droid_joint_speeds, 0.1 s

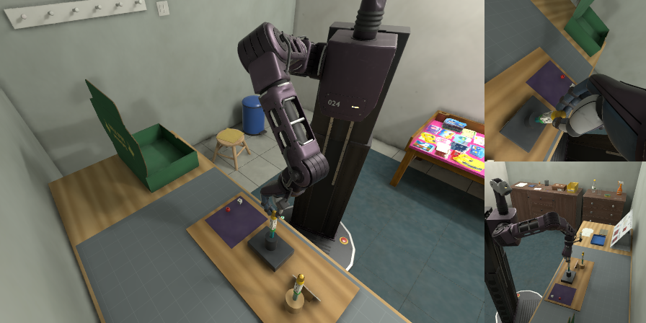R joints 113 5 -143 91 118 -71 172, 472 -83 202, 6 17 -98, -33 -93 -18, 10, tips 13 27 104, 20 49 105, 5 51 107, -9 36 47, -18 35 43. Torso joints 761. Base. Camera 864 35 727, -67 -36 -65, -45 89 -2

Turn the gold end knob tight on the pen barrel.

[0.36, 0.10, 0.07, 0.43, -0.26, 0.05, -0.18, 0.73, -0.001, -0.080, -0.005, 0.005, 0.077, -0.006, -0.003, 0.077, -0.009, 0.000, 0.000, 0.000, -0.002, -0.005, 0.015, -0.001, 0.000, 0.000, 0.00]
